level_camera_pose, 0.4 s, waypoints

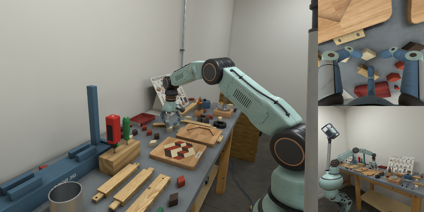R 74 445 1098, 1 100 -1, -97 1 -25, 45, tips 0 -30 132, 27 16 132, -26 15 132. Base. Camera 487, 1 29 96, 100 -2 0
R518611524501600499403501475045t500500500i500500500m500500500 B500500500

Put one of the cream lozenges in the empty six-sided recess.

R519614528500600500403500477045t500501500i499500500
